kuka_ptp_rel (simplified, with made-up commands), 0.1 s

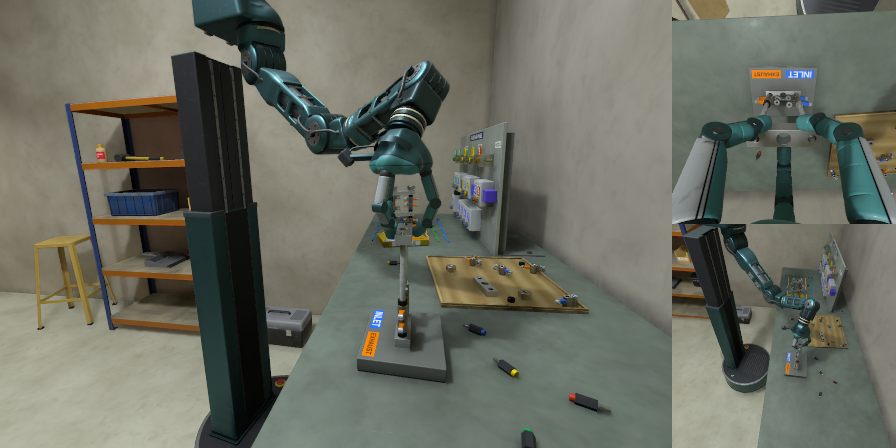R joints 27 47 63 -41 -103 -106, 528 -303 220, 0 1 -100, 38 92 1, 35, tips 0 -25 152, 22 13 152, -23 13 152. Torso joints 828. Base. Camera 627 -833 342, -37 91 -20, 93 37 -3

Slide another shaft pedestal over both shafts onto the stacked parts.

PTP_REL {A1 0.08, A2 -0.80, A3 0.22, A4 0.37, A5 0.94, A6 0.82}
GRIP(19.6)
